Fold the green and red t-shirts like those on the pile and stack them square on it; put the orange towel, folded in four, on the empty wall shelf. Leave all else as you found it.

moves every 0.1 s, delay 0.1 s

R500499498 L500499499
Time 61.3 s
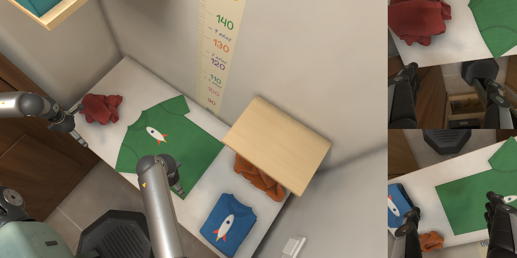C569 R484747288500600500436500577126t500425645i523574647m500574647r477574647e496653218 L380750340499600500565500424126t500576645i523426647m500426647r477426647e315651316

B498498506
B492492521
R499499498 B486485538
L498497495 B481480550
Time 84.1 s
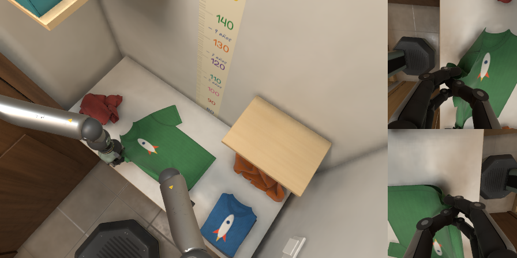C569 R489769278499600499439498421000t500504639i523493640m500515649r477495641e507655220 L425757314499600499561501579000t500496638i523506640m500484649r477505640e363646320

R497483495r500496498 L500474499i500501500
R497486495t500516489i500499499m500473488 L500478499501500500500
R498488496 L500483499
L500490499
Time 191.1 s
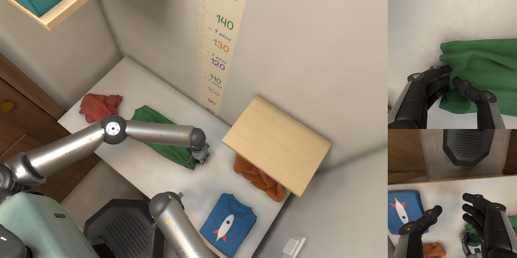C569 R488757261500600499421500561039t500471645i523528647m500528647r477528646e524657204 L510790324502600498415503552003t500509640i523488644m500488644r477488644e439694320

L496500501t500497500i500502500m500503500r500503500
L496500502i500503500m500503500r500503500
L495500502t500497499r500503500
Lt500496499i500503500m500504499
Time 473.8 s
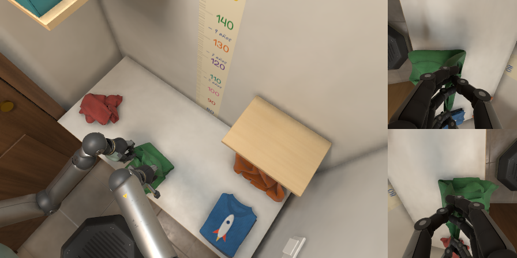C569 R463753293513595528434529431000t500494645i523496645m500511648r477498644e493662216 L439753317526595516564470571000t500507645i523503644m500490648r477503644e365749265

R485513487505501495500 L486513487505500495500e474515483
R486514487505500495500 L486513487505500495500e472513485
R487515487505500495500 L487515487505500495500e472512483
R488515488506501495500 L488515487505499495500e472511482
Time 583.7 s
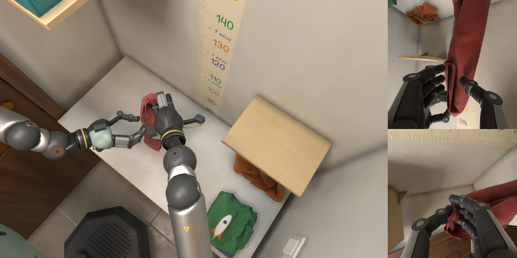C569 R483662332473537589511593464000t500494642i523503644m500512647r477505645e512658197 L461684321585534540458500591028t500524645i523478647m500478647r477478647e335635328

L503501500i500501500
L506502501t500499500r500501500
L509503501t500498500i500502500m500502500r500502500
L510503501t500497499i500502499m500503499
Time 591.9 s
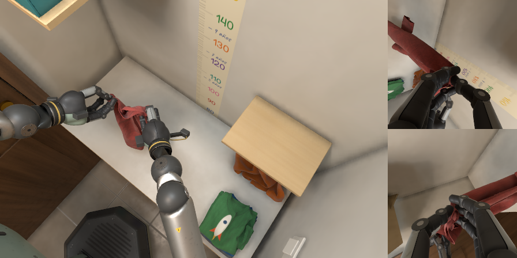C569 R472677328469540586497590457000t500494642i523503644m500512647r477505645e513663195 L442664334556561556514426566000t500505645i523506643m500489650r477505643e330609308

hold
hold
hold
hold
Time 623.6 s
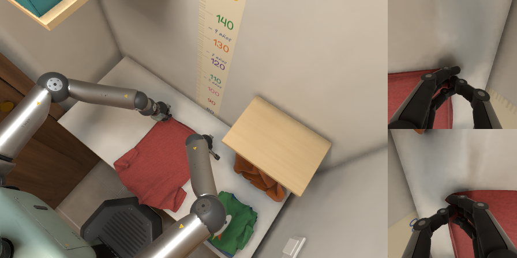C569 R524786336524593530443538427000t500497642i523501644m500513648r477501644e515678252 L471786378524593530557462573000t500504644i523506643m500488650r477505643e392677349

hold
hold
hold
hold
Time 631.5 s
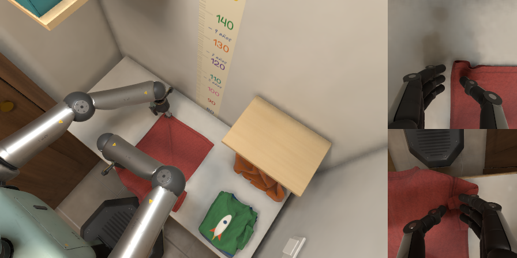C569 R430786312498600502422497562025t500479644i523521646m500522647r477521646e487684274 L466787379497600502578503438028t500524645i523478647m500478647r477478647e412684336

R500507499m500499500 L499507498
R500503499
hold
hold
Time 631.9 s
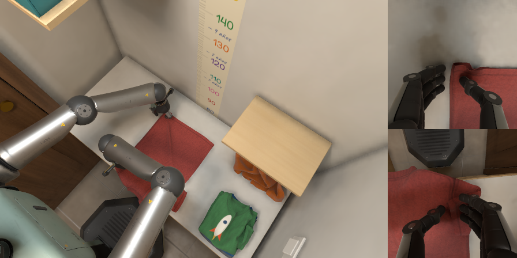C569 R429789312498600502422497562027t500477645i523521646m500522647r477522646e487687274 L467789379498600502578503438027t500523645i523478647m500478647r477478647e413687334

hold
Rt500502500i500498500m500498500r500498500 L498502498t500499500i500502500m500502500r500502500
Rt500503500r500499500 L499502497t500497500
Rt500507498i500496499m500496499r500497499 Lt500499500r500501500
R499499500t500510497i500495499m500494499r500495499 L499502497500500501500t500497501i500504500m500504500r500504500
Rt500509497i500495499r500494499 L499502497t500499500i500501500m500501500r500501500
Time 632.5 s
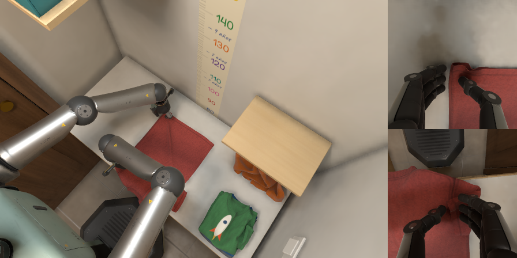C569 R429789312497600502422497562022t500480644i523519646m500520646r477520646e487687274 L467789379498600502578503438023t500521644i523480647m500480647r477480646e413687334

Rt500507498i500496499m500495499 L499502497t500496499i500503499m500503499r500503499
Rt500505499i500496499m500496499r500496499 L499502497t500499501i500503500m500503500r500502500
R499500500t500504499 L499502497t500498501i500505500m500505500r500504500
Ri500497500m500497500r500497500 L499501497t500498501
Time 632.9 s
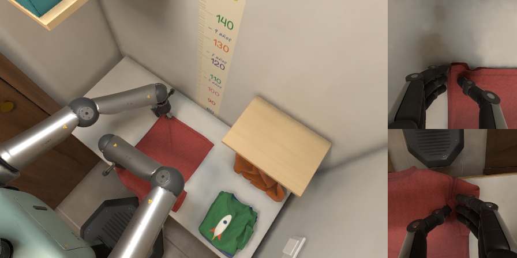C569 R429788312497600502422497562007t500488642i523514645m500514645r477515645e486687275 L468790378498600502578503438017t500518644i523483646m500483646r477482646e414688333

Rt500503500i500497500 L499501497t500498501i500505500m500505500r500504500
R499499500m500498500r500498500 L499502497t500497501i500504500m500504500r500504500
Rt500503500i500498500m500498500r500498500 L499502497t500497501i500505500m500505500r500504500
Ri500497500m500497500r500497500 L498502497t500497501i500505500m500505500r500504500
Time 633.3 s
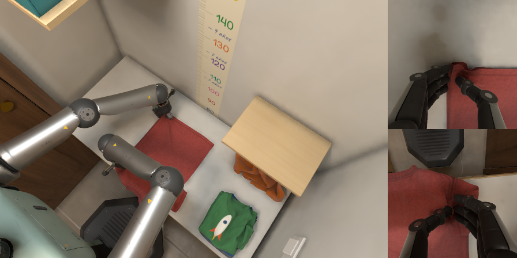C569 R429789312497600502422497562002t500491641i523511645m500511645r477512645e486687275 L469789378498600502578503438008t500514644i523488647m500488647r477486646e415688332

Rt500503500 L498502497t500497501i500505500m500505500r500504500
Rt500503499m500497499r500497499 L498502497t500496501i500505500m500505500r500505500
Rt500504499i500498500m500496499 Li500505500m500505500r500505500
Ri500498500r500498500 Lt500501500i500505500m500506499r500505500
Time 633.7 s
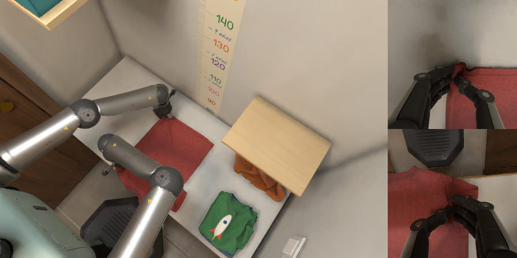C569 R429788313497600502422497562000t500493642i523509645m500510646r477509645e486687275 L469789378498600502578503438001t500511645i523493647m500492647r477491647e415688331

Li500505500m500508499r500505500
Ri500498499r500498500 Lm500503499r500505500
Rt500504499m500495499 Lt500499500i500501500m500503499r500501500
Lt500494498i500502498m500505497r500501498
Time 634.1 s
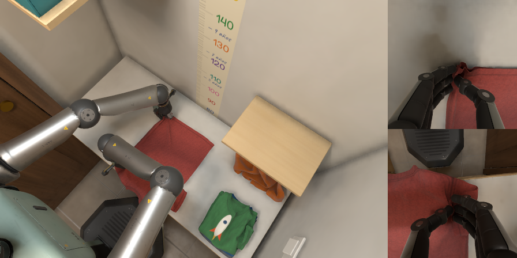C569 R429788313498600502422497562000t500493642i523507645m500510646r477507645e486687275 L469789378498600502578503438000t500512645i523499647m500494648r477496647e415688331

Rt500505498i500499500 Lt500490497i500504498m500507497r500503498
Rm500494498r500499500 Lt500488495i500505497m500509496r500504498
Ri500499500
Rt500505498i500499500r500499500 Li500502499
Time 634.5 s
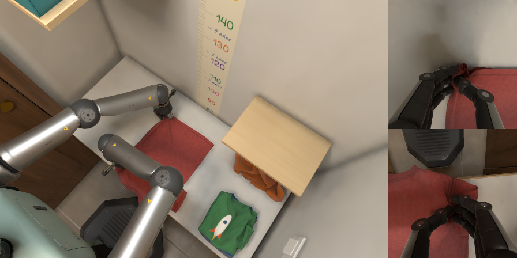C569 R429788313497600502422497562000t500493643i523506644m500510647r477506644e486687275 L469789378498600502578503438000t500510645i523502645m500493648r477499645e415688331

Rr500499500
Ri500499500 Lt500490496
hold
Rm500493498
R499497500t500506498 L497501498
R499493500r500499500 L497499497501500499500
R500490499501500501500i500499500 L498497497
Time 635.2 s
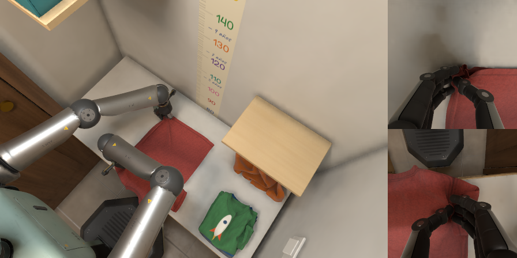C569 R429788313497600502422497562000t500493643i523504644m500510647r477505645e486686275 L469789377498600502578503438000t500510644i523503644m500493648r477500645e415688331

R500488499 L498494497501500498500
R500487499501500501500t500506497m500492497r500499500 L500492496
R499486499i500499500 L500491497501500498500
R500487500501500501500 L500493497500500498500
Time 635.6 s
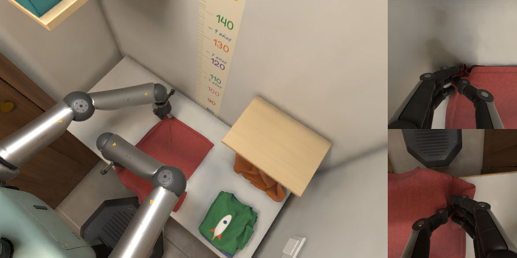C569 R429783313496600503422495562000t500494643i523504644m500511647r477504645e488684274 L469787377500600503578502438000t500509644i523503644m500492648r477500645e411684336

R500488500 L500493498500500498500
R500490499 L500494498501500498500
R499493499 L500495497
R499496499
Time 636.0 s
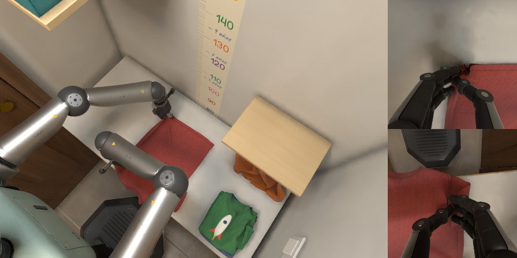C569 R429778313495600504422494562000t500494643i523503644m500511647r477504645e489681274 L470785377503600504578500438000t500509644i523503644m500492648r477500645e408681339

hold
hold
L499499499
R500502499
R500505499e498500501
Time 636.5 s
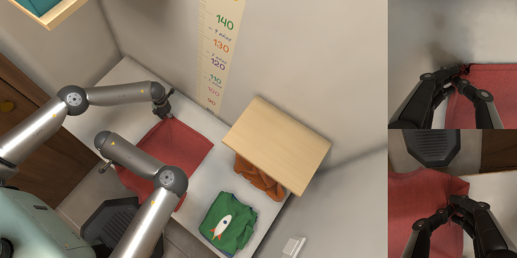C569 R428778313495600504422494562000t500494643i523503644m500511647r477504645e489681274 L470785376503600504578500438000t500509644i523503644m500492648r477500645e407681340

R500509498
R501511498499500499500
R501512498
R500511499499500499500
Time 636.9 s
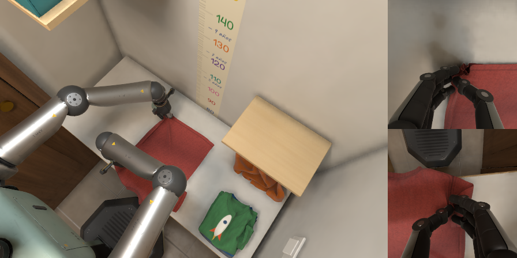C569 R429782313496600503422495562000t500494643i523503644m500511647r477504644e488682274 L470785376503600504578500438000t500509644i523503644m500492648r477500645e408681339

R500509499
R500506498
R500503498t500503499i500502501m500494498r500501501
R500500499500500499500t500498501i500505502m500497499r500504502
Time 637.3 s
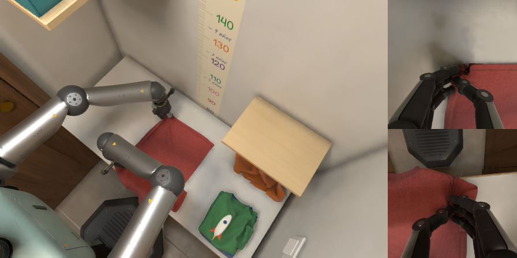C569 R429786313497600502422496562000t500494643i523503644m500511647r477504645e487684275 L470785377503600504578500438000t500509644i523503644m500492648r477500645e408681339

R500499499t500494502i500507502m500500499r500506502
Rr500506501
Rt500494502
Rt500497500i500502500m500501500
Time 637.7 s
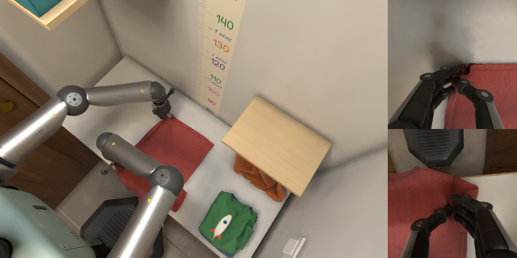C569 R429786313498600502422497562003t500489645i523509646m500510646r477509646e486685275 L470785377503600504578500438000t500509644i523503644m500492648r477500645e408681339

Rt500496500i500503500m500503500r500503500
Ri500503500
Rt500498500
Rt500498500i500502500m500502500r500502500
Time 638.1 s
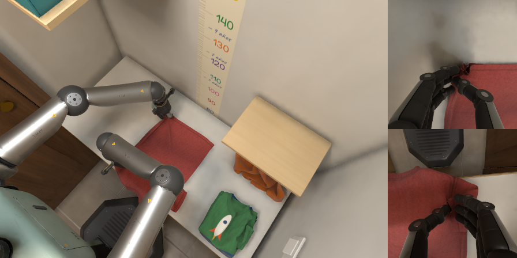C569 R429786313498600502422497562009t500485645i523513646m500513646r477512646e486685275 L470785377503600504578500438000t500509644i523503644m500492648r477500645e408681339

Rt500497500i500503500m500503500r500503500
Rr500503500
hold
Rt500498500i500502500m500502500r500502500
Rt500497500i500503500m500503500r500503500
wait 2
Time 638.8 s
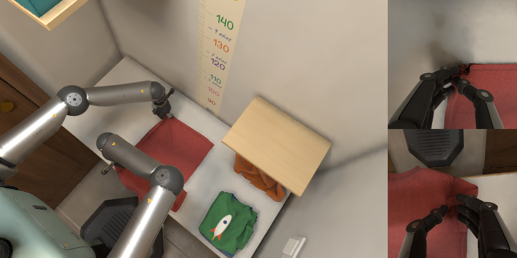C569 R429786313498600502422497562017t500482645i523516646m500517646r477516646e486685275 L470785376503600504578500438000t500509644i523503644m500492648r477500645e408681339

Rt500498500i500502500m500501500r500502500
R501499498t500497500i500503500m500503500r500503500
hold
R500499499
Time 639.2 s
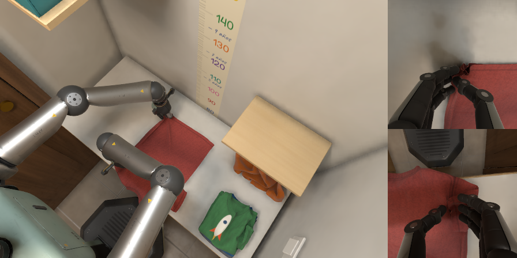C569 R429786313498600502422497562023t500479645i523520647m500519646r477520646e486685275 L470785377503600504578500438000t500509644i523503644m500492648r477500645e408681339

hold
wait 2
R498497500
R495495502t500499500i500501500m500501500r500501500
R491493505
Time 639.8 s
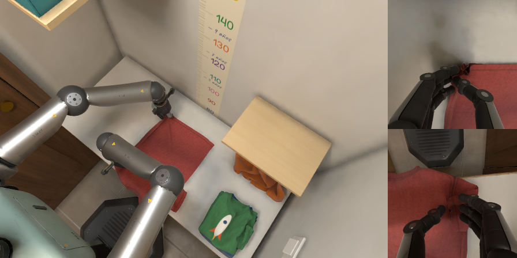C569 R429785313498600502422497562025t500478645i523521647m500521646r477521646e486684275 L470785376503600504578500438000t500509644i523503644m500492648r477500645e408681339

R489493506t500499500i500501500r500501500
R487495506t500499500i500501500
R487498507
R486500508
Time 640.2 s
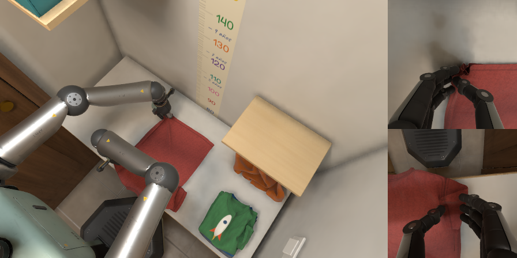C569 R424783316498600502422497562027t500477645i523522647m500522646r477522647e482683277 L470785377503600504578500438000t500509644i523503644m500492648r477500645e408681339

R486501507m500501500r500501500
R488503505
R492505503
R496509501
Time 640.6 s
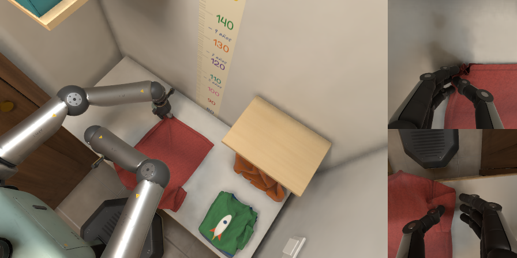C569 R418784319498600502422497562028t500476645i523522647m500522646r477522647e475685280 L470785377503600504578500438000t500509644i523503644m500492648r477500645e408681339

R498512500
R499512500
R500509499
R500505499
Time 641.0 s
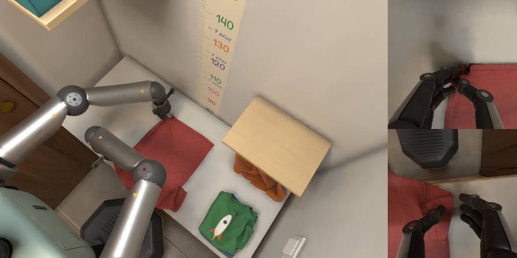C569 R417789320498600502422497562028t500476645i523522647m500523646r477523647e473688280 L470785377503600504578500438000t500509644i523503644m500492648r477500645e408681339

Rt500499500
hold
hold
R501501498
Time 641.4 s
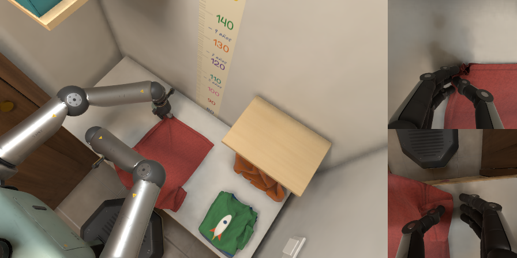C569 R417790320498600502422498562028t500476644i523522647m500523646r477523647e472688280 L470785376503600504578500438000t500509644i523503644m500492648r477500645e408681339

Rt500503500i500498500m500498500r500498500
R502501497t500500501m500499500r500499500
R502501497t500503501i500495500m500496500r500495500
R502501497t500499500i500499500m500499500r500499500
R502501497t500503499i500498499m500498499r500498499
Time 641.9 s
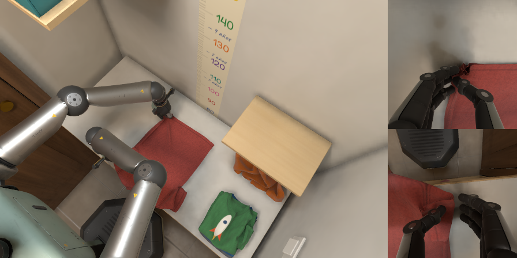C569 R418790320498600502422497562024t500479644i523520647m500521646r477521647e473688280 L470785376503600504578500438000t500509644i523503644m500492648r477500645e408681339

R502501498t500500501i500499500m500499500r500499500
R502501497t500502501i500495500m500496500r500495500
R502500497t500502501i500496500r500496500
R502501497t500503501i500495500m500496500r500495500
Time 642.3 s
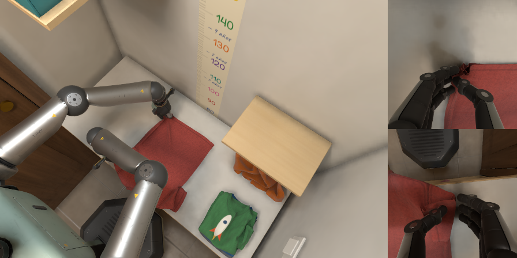C569 R418790319498600502422497562019t500481644i523517646m500519646r477518646e474688279 L470785376503600504578500438000t500509644i523503644m500492648r477500645e408681339

R502501497t500503501m500496500r500496500
Rt500503501i500496500m500496500r500496500
R502501498t500503501m500496500r500496500
R502501498t500499500i500499500m500501500r500499500
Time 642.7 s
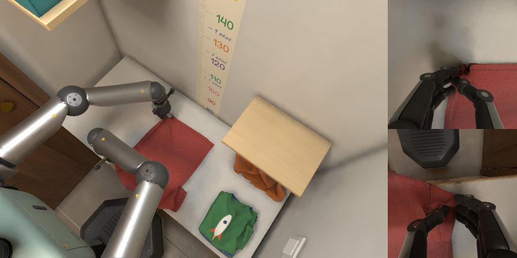C569 R419790319498600502422497562011t500485644i523513646m500514646r477513646e475688279 L470785376503600504578500438000t500509644i523503644m500492648r477500645e408681339

R501501498t500504499i500498499m500498499r500498499
Rt500507497i500496498m500496498r500496498
Rt500509496i500495498m500494498r500495498
Rt500507497
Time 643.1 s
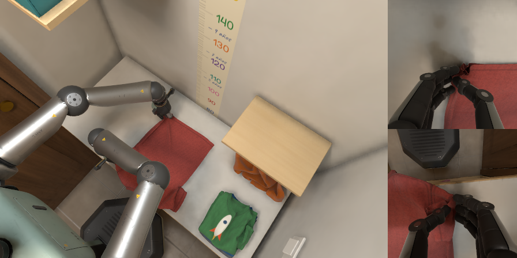C569 R419790318498600502422497562005t500489643i523510646m500512646r477510646e475688279 L470785377503600504578500438000t500509644i523503644m500492648r477500645e408681339

hold
hold
Ri500499500
hold
hold
Ri500499500
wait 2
R501496498501500501500 L500498498
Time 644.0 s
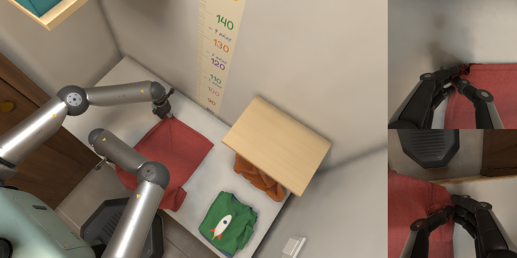C569 R419790318498600502422497562000t500493642i523506645m500510645r477507644e475689279 L470785377503600504578500438000t500509644i523503644m500492648r477500645e408681339

R501493498e506494499 L501497497
R503489497501500502500r500499500e510492498 L503495495501500499500
R503487496502500502500 L503494495
R504486496502500502500 L503494496501500499500
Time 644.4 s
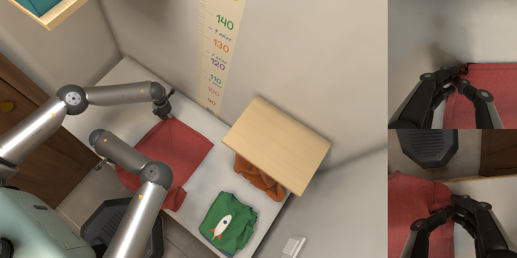C569 R420787318496600503422494562000t500493642i523506645m500511645r477506644e478686278 L471784376504600505578500438000t500509644i523503644m500492648r477500645e407680340

R504487495502500502500t500504499m500496499 L504495494501500499500
R505489494502500502500 L504496494501500499500
R506489495502500503500 L504497495502500499500
R507490495i500499500 L503497496
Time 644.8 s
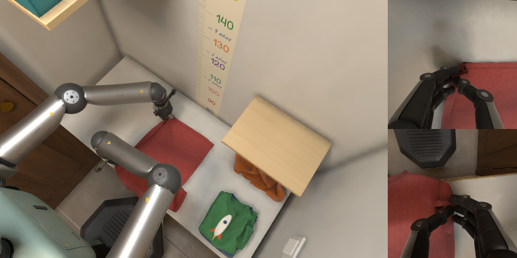C569 R422782316492599507422490562000t500494642i523506645m500511645r477506644e484684276 L473782374505600506578500438000t500509644i523503644m500492648r477500645e407679340

R507491493501500502500t500503499m500496499 L503497495501500501500
R507491493502500502500t500502499 L504497494
R508491493502500502500t500501500i500500501r500500501 L504497494
R508492492502500503500i500501501m500497500r500501501 L504497495501500500500
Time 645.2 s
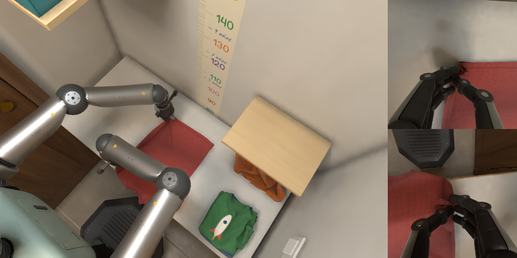C569 R425778314489599509423486562000t500493642i523505645m500511646r477506644e491682273 L475781372505600508578501438000t500509644i523503644m500492648r477500645e408678339

R509493491502500503500t500500501 L504497495501500501500
R510493491t500499501 L504498495501500501500
R510493491501500502500i500501501m500498500r500501501 L504498495
R508495493501500502500t500499501 L502499496501500500500
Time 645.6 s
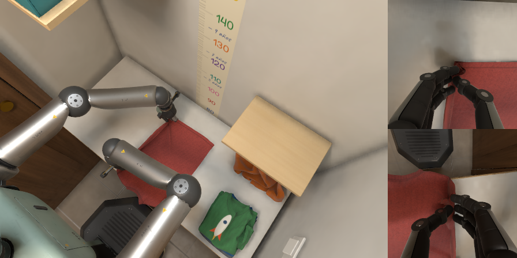C569 R429775310486598511423482561000t500492643i523506646m500510647r477506645e498681268 L477781371504600509578503438000t500509644i523503644m500492648r477500645e410678337

R506497495501500501500t500499501 L502499496
R503498497
hold
hold
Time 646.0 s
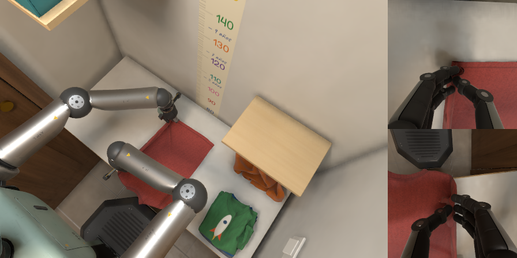C569 R432774309484598512423480561001t500491644i523507646m500509647r477507646e503681265 L478781370504599510578503438000t500509644i523503644m500492648r477500645e411678336

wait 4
Rt500499500
R501499498501500501500e502498498 L500499498
R503499496 L501499497501499500500
R506500494502500502500 L503499495
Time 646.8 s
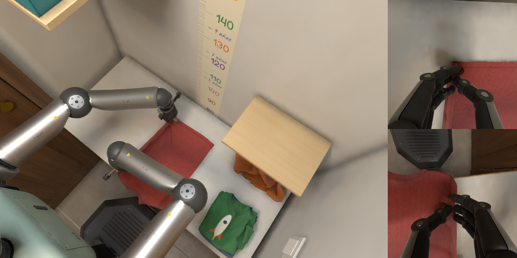C569 R432774309484598513423479561001t500490644i523507646m500509647r477507646e503680264 L478781370504599510578503438000t500509644i523503644m500492648r477500645e412678336

R509501492502500503500i500501500r500501500 L505499494501500499500
R510501491502500503500t500503500i500497500m500497500r500497500 L506499493
R510501491503500503500t500504500m500495500 L505499493501500499500
R509502491503500503500 L505499493501500499500
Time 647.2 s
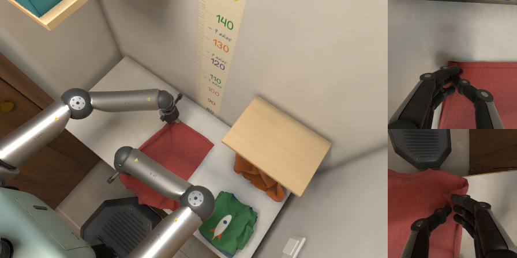C569 R435774306480597515424475560000t500490644i523507646m500508646r477507646e509682259 L480781368505599511579503438000t500509644i523504644m500492648r477500645e413678335

R509503491502500503500t500503499m500498499 L505499494501500498500
R509503492502500503500t500503499i500498500m500498499r500499500 L505500494502500498500
R508502493503500503500m500497499 L504500494
R508503492503500503500t500503499m500497499 L505500494501500499500
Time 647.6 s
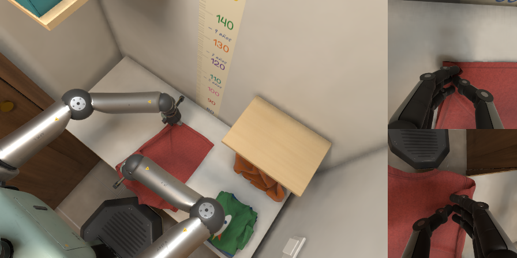C569 R439775303476595519426469559000t500492645i523504646m500507647r477505646e515684251 L483781366507599513579503438000t500509644i523504644m500492648r477500645e413678335

R507504493503500503500r500499500 L504500494
R507505494502500503500t500503499 L504501495501500499500
R507506493502500503500 L504502495
R507507493503500503500 L503503495501500499500
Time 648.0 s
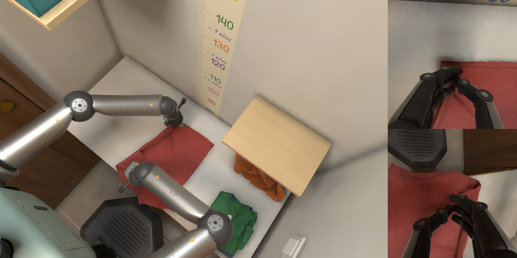C569 R443777300471593523427463558000t500493645i523502646m500507647r477504646e521687243 L485781364508599514579503438000t500509644i523504644m500492648r477500645e415679333

R507508494503500503500m500496499 L503504495501500498500
R506510495503500503500e507506484 L503505496
R505511495503500503500t500503499e507507483 L503505496
R505509496502500503500 L502505496500501499500
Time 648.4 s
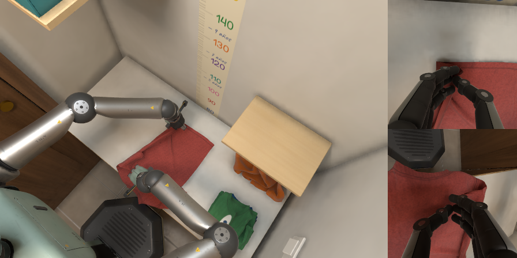C569 R446781297467590527429457556000t500493645i523502646m500507647r477504646e524690234 L487784362509598515579502438000t500509644i523504644m500492648r477500645e415680333

R504507496501500502500 L501504497
R501504497501500501500 L500502498501500499500
R500501499501500501500
hold
